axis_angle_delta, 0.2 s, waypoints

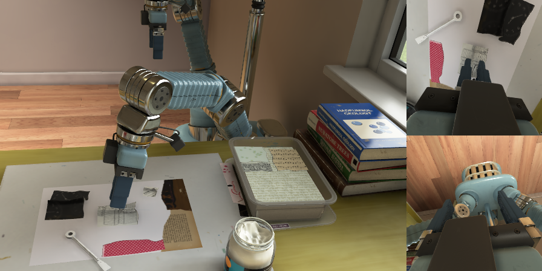R 307 57 881, 0 0 -100, 0 -100 0, 94. L 448 641 782, 24 11 -96, 0 -99 -11, 16. Camera 459 1265 1295, -23 -83 -51, -97 22 8

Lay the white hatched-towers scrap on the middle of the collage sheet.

right position: 0.0 0.0 0.0; rotation: 0.71 -0.70 -0.05 0.1
left position: -2.4 -2.7 3.0; rotation: 0.35 -0.89 -0.30 0.2; gripper: 5.6
